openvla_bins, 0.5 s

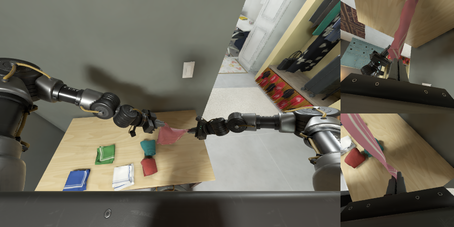R 127 115 736, -60 23 76, 30 -82 49, 2. L -45 56 609, 65 22 73, -39 -73 56, 2. Base. Head 0 52. Camera 1629, 0 -61 -79

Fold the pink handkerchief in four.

152 108 94 113 148 75 1 128 133 130 128 144 148 0 128 128 128 128 128
